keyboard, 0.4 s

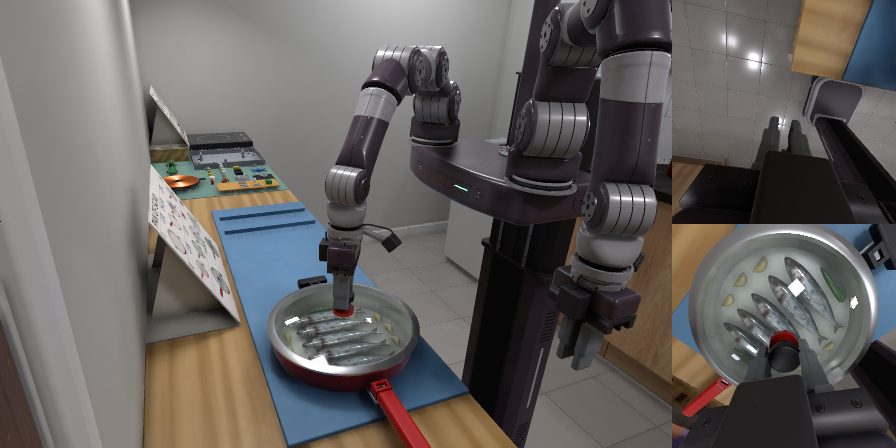R 24 453 716, 0 100 0, 18 0 98, 38. L 351 405 497, 0 100 0, -36 0 93, 15. Base. Camera 577, 1 39 92, 100 -2 0

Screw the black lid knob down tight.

R> e47 x8
